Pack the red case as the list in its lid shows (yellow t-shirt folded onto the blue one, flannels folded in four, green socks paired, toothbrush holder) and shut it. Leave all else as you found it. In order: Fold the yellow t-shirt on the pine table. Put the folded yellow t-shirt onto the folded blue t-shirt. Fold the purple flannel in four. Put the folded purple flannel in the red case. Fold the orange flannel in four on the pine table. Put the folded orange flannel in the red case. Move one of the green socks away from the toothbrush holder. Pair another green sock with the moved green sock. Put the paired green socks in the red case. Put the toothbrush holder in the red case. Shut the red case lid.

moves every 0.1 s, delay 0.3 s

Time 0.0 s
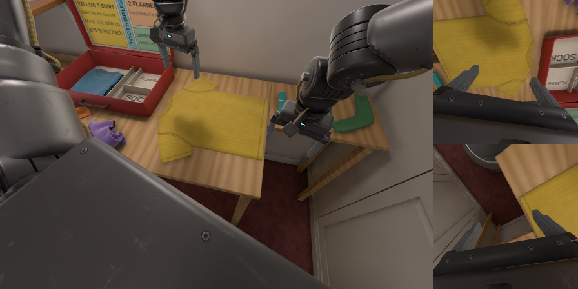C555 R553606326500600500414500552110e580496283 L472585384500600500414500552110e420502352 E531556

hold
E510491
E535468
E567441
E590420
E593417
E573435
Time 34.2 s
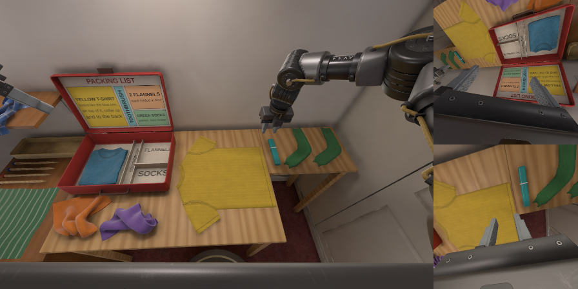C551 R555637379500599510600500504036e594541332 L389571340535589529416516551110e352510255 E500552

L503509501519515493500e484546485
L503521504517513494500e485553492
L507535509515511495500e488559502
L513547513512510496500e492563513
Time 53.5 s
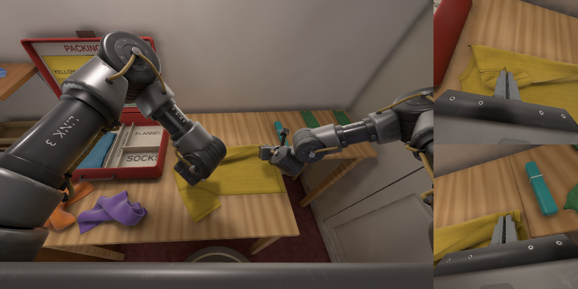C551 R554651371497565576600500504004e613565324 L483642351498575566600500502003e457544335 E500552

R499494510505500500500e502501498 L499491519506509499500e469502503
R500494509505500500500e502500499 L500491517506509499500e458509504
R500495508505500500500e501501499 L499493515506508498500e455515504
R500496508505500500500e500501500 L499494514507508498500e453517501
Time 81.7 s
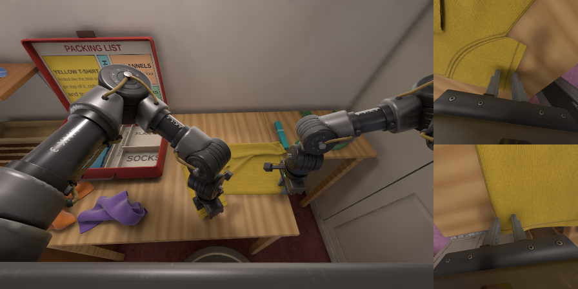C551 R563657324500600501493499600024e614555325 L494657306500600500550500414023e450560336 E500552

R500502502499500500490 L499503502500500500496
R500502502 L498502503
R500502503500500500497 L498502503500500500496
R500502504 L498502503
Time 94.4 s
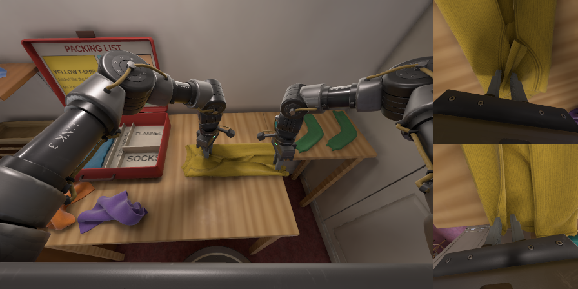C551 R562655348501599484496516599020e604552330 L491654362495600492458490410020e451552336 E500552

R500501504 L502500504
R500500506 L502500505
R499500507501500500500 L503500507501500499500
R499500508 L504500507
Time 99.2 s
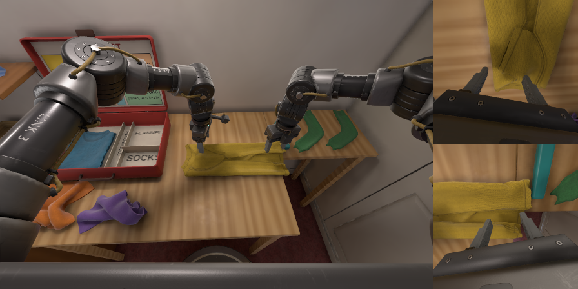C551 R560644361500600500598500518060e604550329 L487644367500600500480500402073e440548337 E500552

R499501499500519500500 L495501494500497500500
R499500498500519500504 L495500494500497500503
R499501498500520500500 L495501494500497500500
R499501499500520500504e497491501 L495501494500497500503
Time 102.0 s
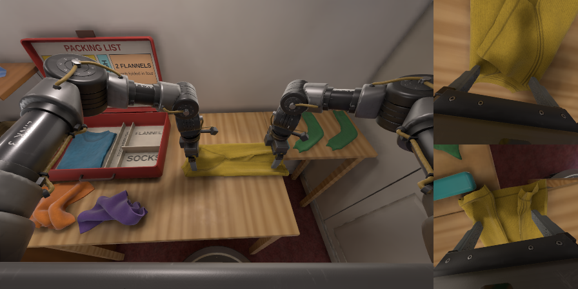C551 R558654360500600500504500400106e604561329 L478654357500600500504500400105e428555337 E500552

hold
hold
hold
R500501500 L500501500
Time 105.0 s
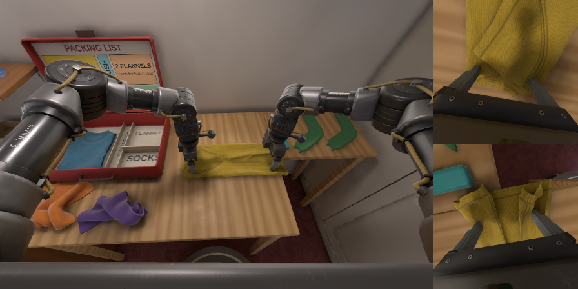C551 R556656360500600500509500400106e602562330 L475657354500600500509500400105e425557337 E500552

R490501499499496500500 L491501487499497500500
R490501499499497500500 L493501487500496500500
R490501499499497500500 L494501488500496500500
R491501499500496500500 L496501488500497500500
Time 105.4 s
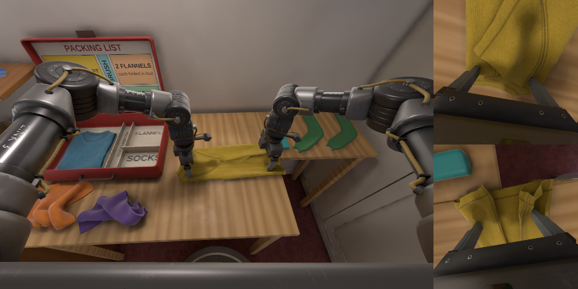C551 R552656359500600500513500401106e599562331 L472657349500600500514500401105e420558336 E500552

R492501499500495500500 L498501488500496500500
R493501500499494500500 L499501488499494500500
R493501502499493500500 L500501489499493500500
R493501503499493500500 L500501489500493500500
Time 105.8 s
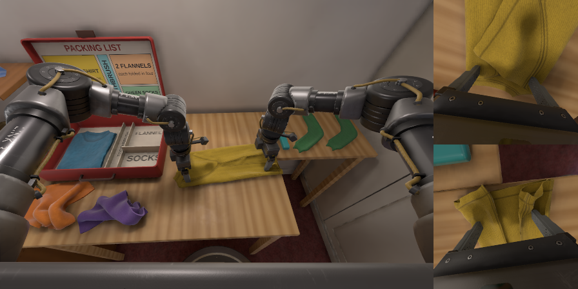C551 R548656359500600500519500402106e596562332 L470657344500600501519501402105e417558335 E500552

R493501504500493500500 L500501489500493501500
R494501505500493500500 L500501488500493501500
R494501506500493500500 L501501488500493500500
R494501508499493500500 L501501488500493500500
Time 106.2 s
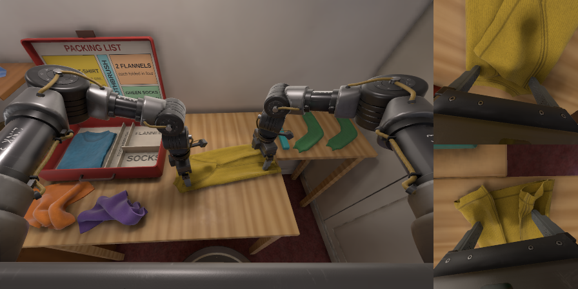C551 R546656360500600500528500404106e593562333 L470657340500600500529500404105e417559335 E500552

R494501509499493500500 L501501487500493500500
R494501508500492500500 L501501487500494500500
R494501509500492500500 L501501487499494500500
R495501509500493500500 L501501487499493500500
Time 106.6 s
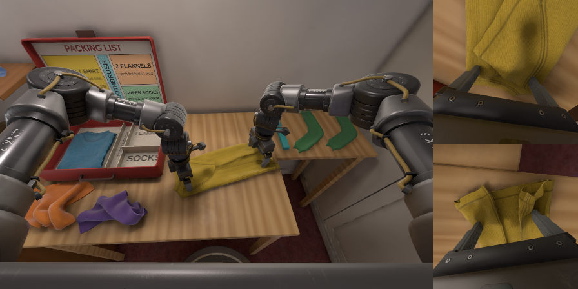C551 R543656363500600499537500407106e590562334 L470657335499600500538501408105e416560335 E500552

R496501506 L500501491
hold
hold
hold
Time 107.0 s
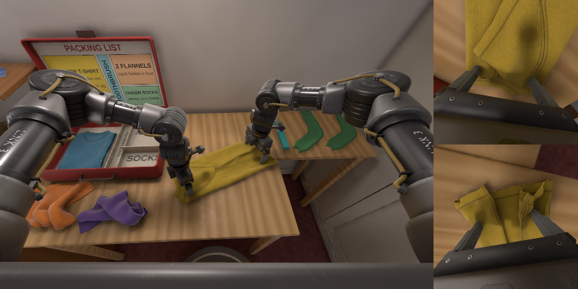C551 R541656366500600500545500411106e587561335 L470657330500600500546500411105e416561335 E500552

R499501502500498499500 L501501498500498500500
R496501505499495499500 L502501494500495500500
R494501507499492500500 L503501490500493500500
R492501508500491500500 L504501489500492500500
R492501507500492500500 L504501489500492500500
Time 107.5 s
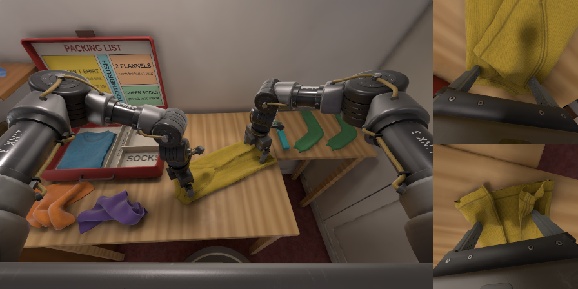C551 R541656367500600500548500412106e585561335 L470657329499600500549500413105e416562335 E500552

R491501507500492500500 L504501489500492500500
R491501508500492500500 L504501489500492500500
R491501508500491499500 L505501489500492499500
R490501507500491499500 L506501489500492499500
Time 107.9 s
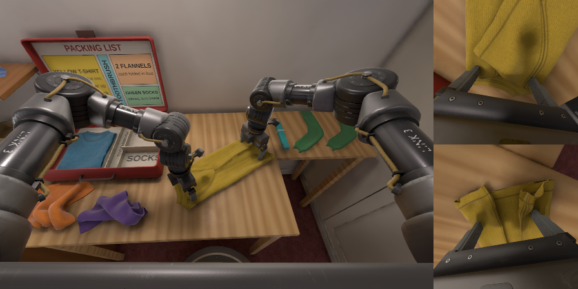C551 R538656370500600500558500418106e580561336 L472657325500600500558500419105e418563335 E500552

R490501507499492500500 L506501489500492500500
R489501507499492500500 L506501490500492500500
R490501507500492500500 L507501491500492500500
R489501506500491500500 L507501490500492500500
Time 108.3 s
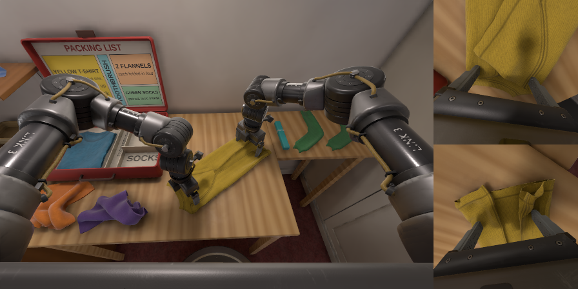C551 R534656374500600500567500426106e574560337 L474657320500600500567500426105e421564336 E500552

R488501506500490500500 L507501490500491500500
R486501507500490499500 L508501490500490500500
R486501507500490499500 L509501490499490500500
R485501507500490500500 L510501489499490500500
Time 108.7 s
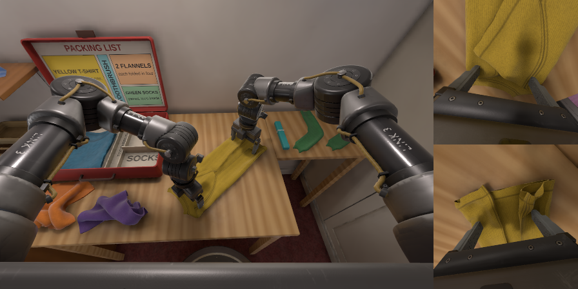C551 R529656376500600500576500435106e568560337 L477657316500600501576500434105e424565336 E500552

R485501507500490500500 L510501490500489500500
R485501506500489500500 L511501490500490500500
R484501506500489500500 L511501490500490500500
R483501505499490499500 L511501491500490500500
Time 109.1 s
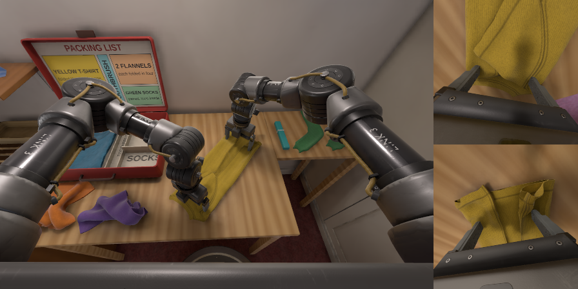C551 R523656379500600500584500446106e559560337 L480657312500600500584500446105e430567336 E500552

R484501505499490499500 L511501492500490500500
R484501504500490500500 L511501493500490500500
R485501503500490500500 L511501494500490500500
R486501502500490500500 L511501495500490500500
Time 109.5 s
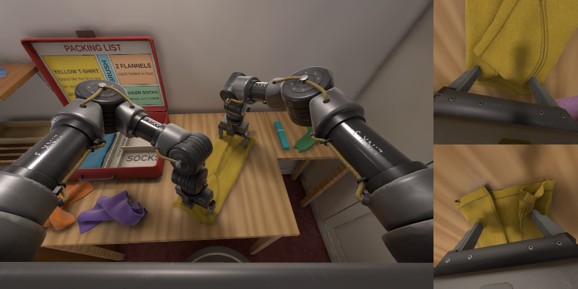C551 R517656381501600499591499459106e549561336 L485657308500600500591500459105e436568336 E500552

R487501502500491500500 L511501496500491500500
R487502502500492500500 L510501497500492500500
R488501502500492499500 L510501497500492500500
R488501501500492499500 L510501497500492499500
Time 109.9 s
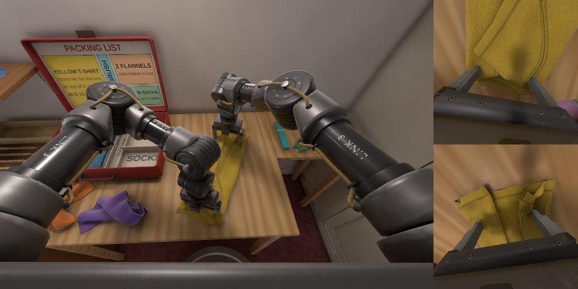C551 R511656383500600500596500472106e541562334 L489657306500600500596500472105e441569336 E500552

R488501501500492500500 L511500497500492499500
R488501501500493500500 L511501498500492500500
R489501501500493500500 L511501498500492500500
R489501500500492499500 L510500498500492500500
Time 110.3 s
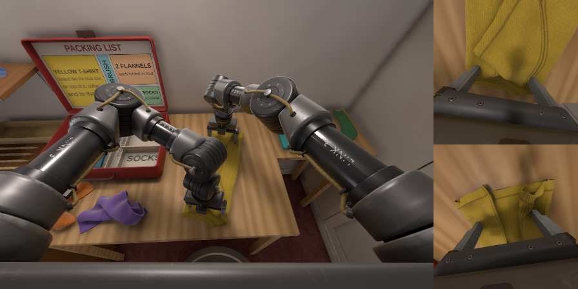C551 R506656383500600500599500483106e534564331 L493656305500600500598500483105e445570335 E500552

R489501500500492499500 L510501498500492500500
R489501500500492500500 L510501499500493500500
R490502500500493500500 L510501500500493500500
R492502499500494500500 L508501500500494500500
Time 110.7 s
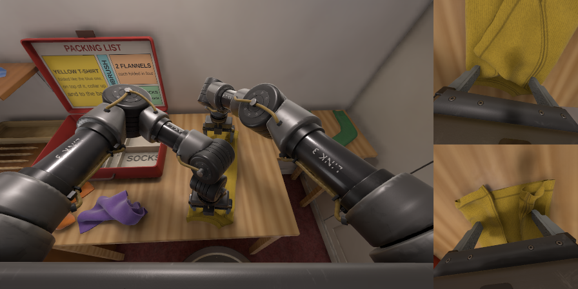C551 R501656384501600500600499494106e527566328 L497657304500600500600500494105e449570335 E500552

L505500500
hold
hold
L500501500
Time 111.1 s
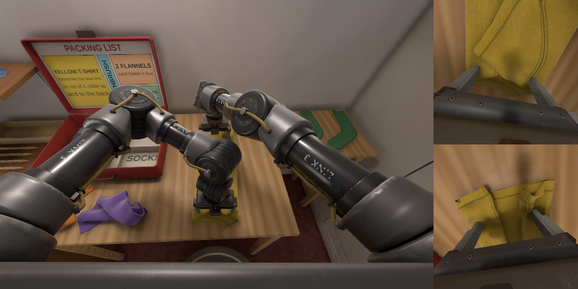C551 R498656384500600500600500502106e525567327 L500657304500600500600500502105e452570334 E500552

R500498500 L500499500
R500493500 L499494501e500489502
R501488500 L498489502e500482503
R503486500 L498488502e500480503
R504487500 L497489503500497500493e498480503
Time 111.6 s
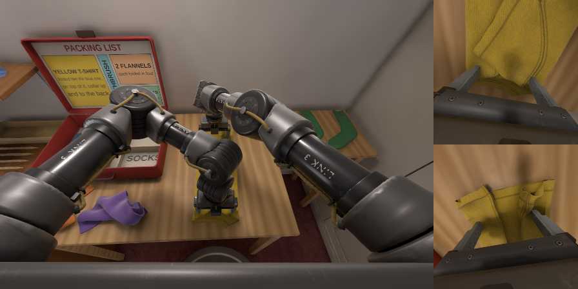C551 R498655384500600500600500502106e525566327 L500656304500600500600500502105e452569334 E500552

R504489500 L496490505499491499500e495477503
R504491500500503500492 L493490510499486499487e491477503
R505494500499510500500 L491490514499484499500e488474503
R507495501499515501484 L489491519500484499494
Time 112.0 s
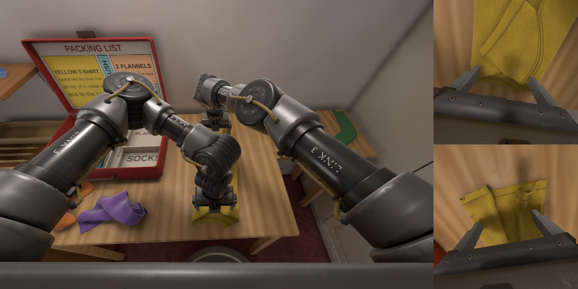C551 R499651384500600500600500502106e527561329 L499651305501600500600499507098e451560336 E500552

R508496502500517501500 L487491523500484499500
R511496503500518501493 L486491526499484499494e472488502
R512496503499518501500 L486491529499484499500
R513496504499518501493 L486493531500484499493
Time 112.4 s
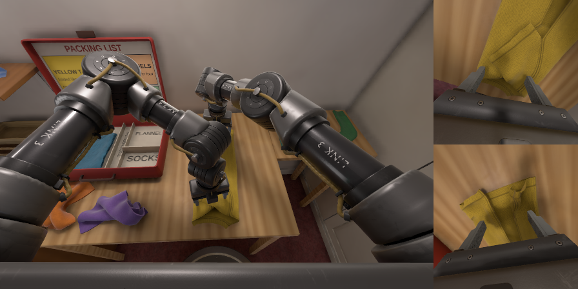C551 R502648384499600499599501484090e530560330 L494647313502600500595498530086e444553337 E500552

R513497504500517501500 L486493532500484499500
R512498504500517501492 L487494532500485499494
R512498505500518501500 L489495532499485499500
R511498504499518501492 L491496532499484499493
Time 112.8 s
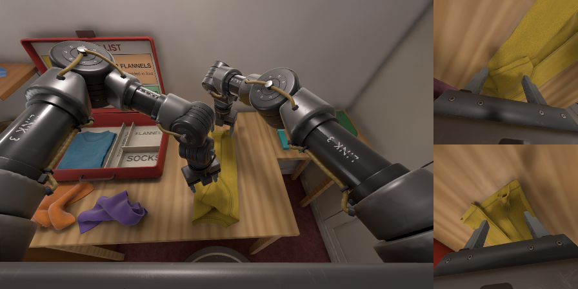C551 R507646386498600499591502459076e536559332 L488644325504600500586497551073e433548337 E500552

R509498504499518501500 L493497531500484499500
R507499503499517501496 L495499530500485499497
R506500503500517500500 L497500530500486500500
R505500503500518500496e503501500 L499501531500486500497
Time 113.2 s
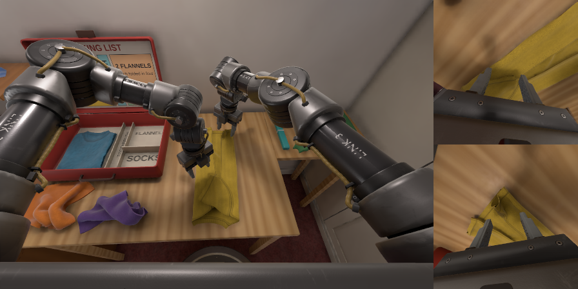C551 R512646388496600499578503437060e539560333 L484642339505600500572497569060e426548337 E500552

R504500503499518500500e500499500 L500501532500486500500
R504500504499518500496e498499499 L500501534499487500497
R503501504499518500500e497501499 L499502536499487500500
R503501504499518500495e496503498 L499502537500487500496
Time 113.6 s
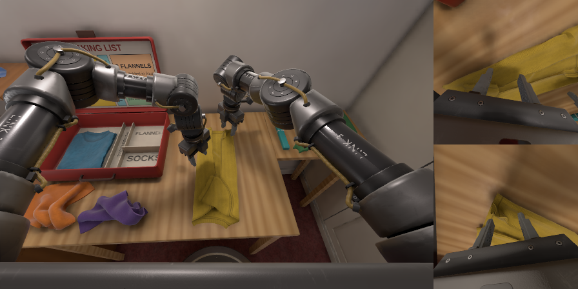C551 R514646389495600500559502419052e539561333 L484642352505600500556497583054e426549337 E500552

R503501503499517500500 L500503536500487500500
R503501503499518500496e495504498 L500502536500486500497
R503501503499518500500 L500503534500486500500
R502501502500518500496e499502501 L500504533500486500497
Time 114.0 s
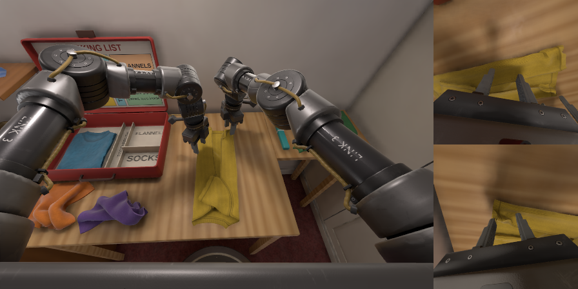C551 R515646391495600499536501407043e538561333 L483643367505600499540498592047e432551337 E500552

R501502501499517500500e502500501 L500505531500487500500
R501502501499514500500 L500504528500487500497
R501502501 L500504524500487500500
R500501501500502500500 L500503518500489500500e526506496
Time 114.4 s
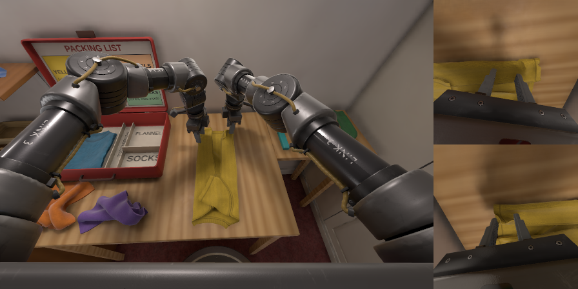C551 R516647392495600500511500401035e537562332 L483645381506600499520500598041e442554337 E500552

R500501500 L500501510501494500500e512496499
Le500489501
Le497487502
L500500499e498486501
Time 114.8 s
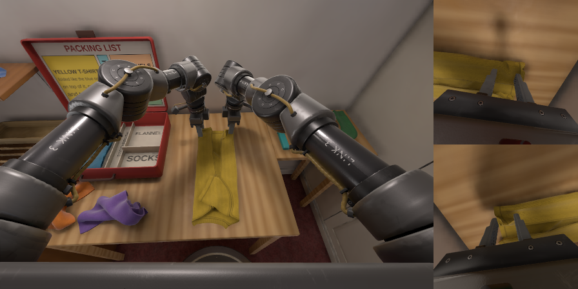C551 R516648392495600499504499400035e536564332 L483647388506600500506500600038e452557336 E500552

L501500501500498500496e502490501
R500502500 L500503505499493500500e508503500
R500503501 L500504509499491500500e513510499
R500504501 L500506509500494500500e511512497
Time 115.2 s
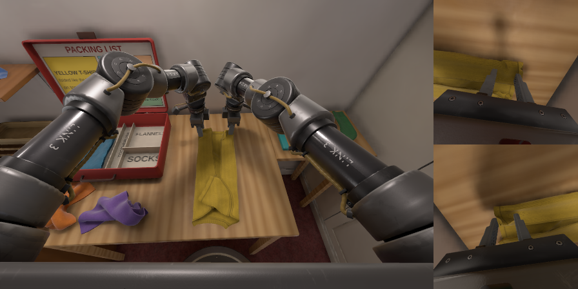C551 R516649392495600499504499400035e536564332 L483647388506600500505500600038e452553336 E500552

R500504501 L500507506
R501505500e503501501 L500509504
R500505500e503500501 L501509503500500500500
R500506500e503500501 L501510503
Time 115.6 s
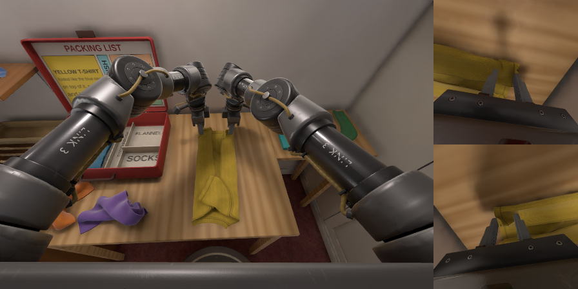C551 R516649392495600499504499400035e536565332 L483649392506600500496500600034e456556335 E500552

R500505500e501501501 L501509502
Re502500501
R500500500 L500501500
hold
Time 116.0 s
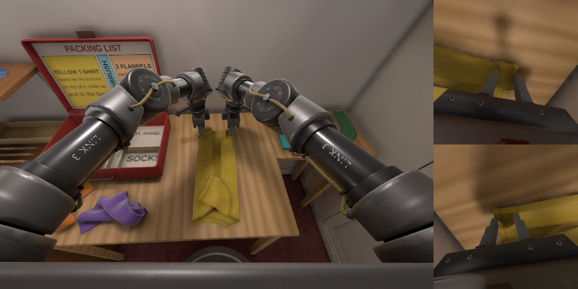C551 R516652392495600499504499400035e537565332 L483653393506600500496500600034e460561334 E500552

hold
R500502500 L500501500
R500504500 L500503500
R499505499 L500504499
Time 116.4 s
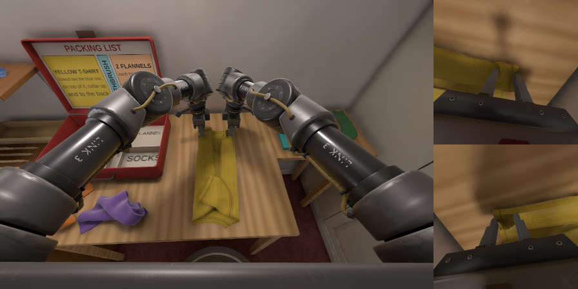C551 R516652392495600499504500400035e537565332 L483653393506600500496500600034e460562334 E500552

R500505499 L500504499
R500505500 L500504500
R501505500 L501504500
R500505499 L501504499
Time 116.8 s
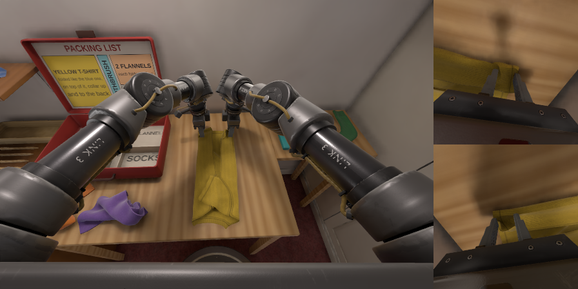C551 R516653392495600499504500400035e537566332 L483654393506600500496500600034e460563334 E500552

R500505500 L500503499
R500503500 L500502499
hold
hold
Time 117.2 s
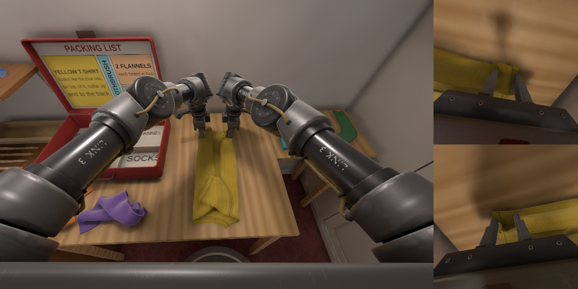C551 R516656392495600499504499400035e536568331 L484656393506600500496500600034e460564333 E500552

hold
R500501500 L500501500
R500502500 L500502500
L500503500
R500502500
L501502500
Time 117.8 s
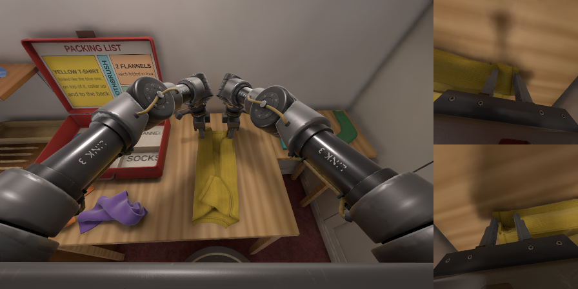C551 R516656392495600499504499400035e536569331 L484656393506600500496500600034e461565333 E500552

R499502500
R499502500 L500503500
R500503500
R500503500500500500494 L500502500500500500495
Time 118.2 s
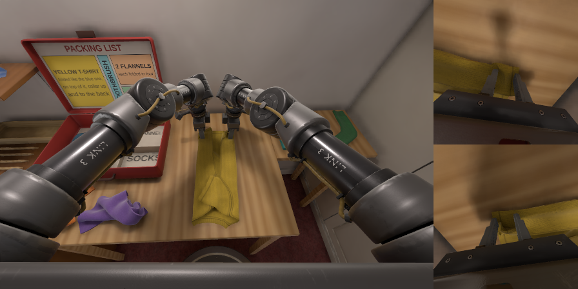C551 R516657392495600499504500400035e536569331 L484657393506600500496500600034e461565333 E500552

L500503500
L500503500
R500503499
R500503499500500500496 L500503500500500500496
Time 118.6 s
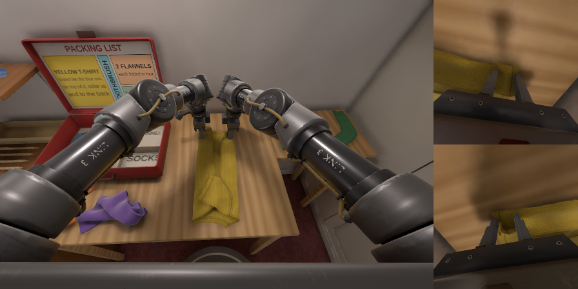C551 R516657393495600500504500400029e536570331 L484657393506600500496500600029e461566333 E500552

R500503499 L500503499
R500504498499500500495 L500503498500500500495
L500503498
R500503497500500500495 L500503498500500500496
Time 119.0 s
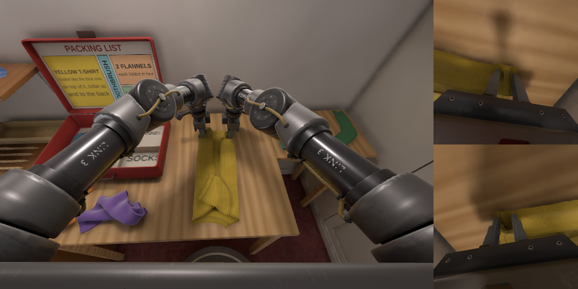C551 R516657392495600500504500400026e536569332 L484657393506600500496500600025e461565334 E500552

R500503496 L500503497
R500504496499500500496 L500503497500500500495
R500504496 L500503497
R500503496499500500496 L500504498499500500496
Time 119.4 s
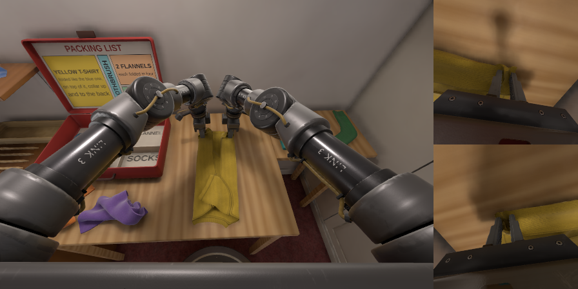C551 R516657392495600500504501400017e538568332 L484657392506600500496500600017e459564334 E500552

R500503496 L500503498
R500504497500500500497 L500503498500500500497
R501503497 L500504498
L500503498
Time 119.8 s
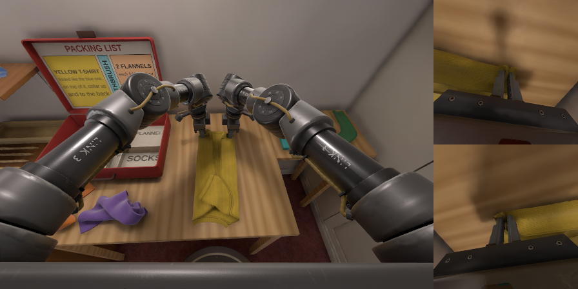C551 R516657391495600500504500400010e539568333 L484657391506600500496500600008e459563334 E500552

R500503498499500500500
L500504499
R500504499
L500503499
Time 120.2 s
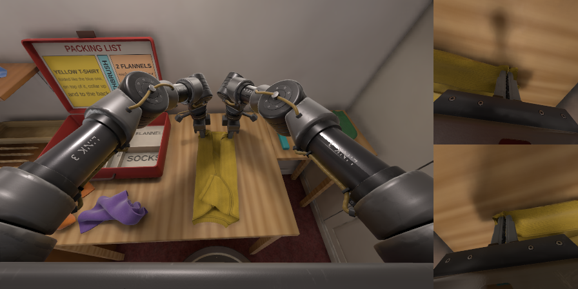C551 R516657390495600500504501400004e540567333 L484657390506600501496500600003e457562335 E500552

hold
R500503499
hold
L500504500
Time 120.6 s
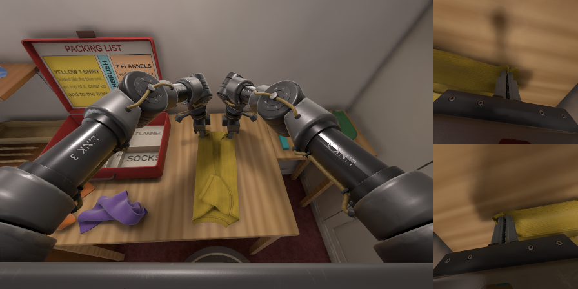C551 R516657390495600500504500400004e540567333 L484657390506600501496500600003e457562335 E500552

R500504499
hold
R500503499 L500503499
hold
R500504499 L500504500
hold
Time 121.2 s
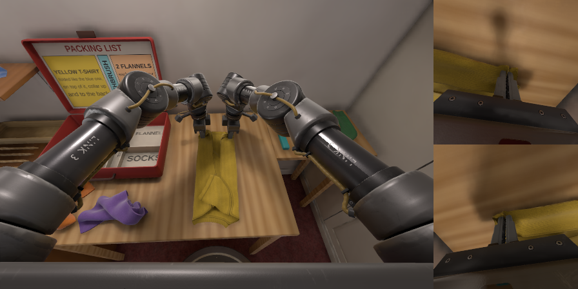C551 R516657390495600500504500400004e540567333 L484657390506600500496500600003e457562335 E500552

hold
R500503499
hold
R500504499 L500503500
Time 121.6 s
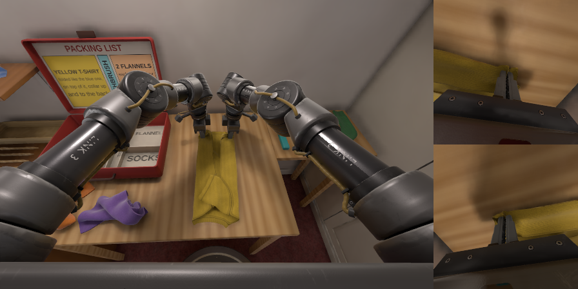C551 R516657390495600500504500400004e540567333 L484657390506600500496500600003e457562335 E500552

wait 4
R500503499 L500504500
hold
hold
R500504499 L500503500
hold
hold
hold
L500504500
hold
hold
L500503500
hold
hold
hold
L500504500
R500503499
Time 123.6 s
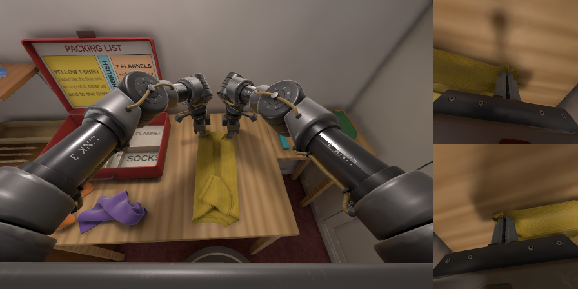C551 R516657390495600500504500400004e540567333 L484657390506600500496500600003e457562335 E500552

hold
L500503500
R500504500
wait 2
L500504500
R500503499
hold
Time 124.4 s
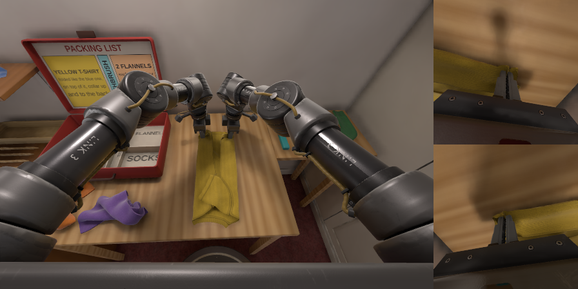C551 R516657390495600500504500400004e540567333 L484657390506600500496500600003e457562335 E500552

hold
hold
R500504500
hold
